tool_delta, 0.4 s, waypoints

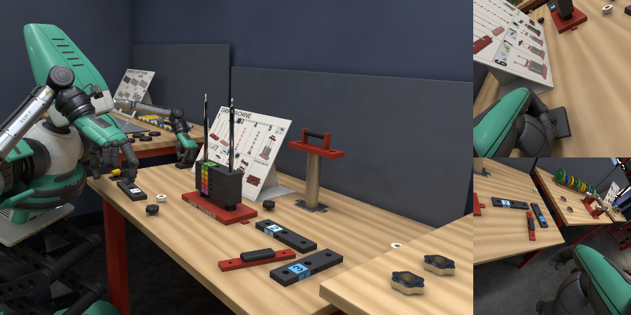R -263 264 831, -1 100 0, 96 1 -26, 64, tips 15 7 124, 23 87 126, 6 87 126, -10 40 66, -21 39 60. L -222 471 1660, -16 98 -9, -75 -6 66, 0, tips 21 -44 80, 17 -47 124, 6 -44 75, -10 -40 66, -22 -39 60. Base. Camera 483, 0 25 97, 100 -2 0

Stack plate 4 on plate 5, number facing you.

R500500500500500500501t500499500i500500500m500500500r500501500l500500500 L504499501500501504500t500499500i499493502m500500500r500500500l500500500 B500500500
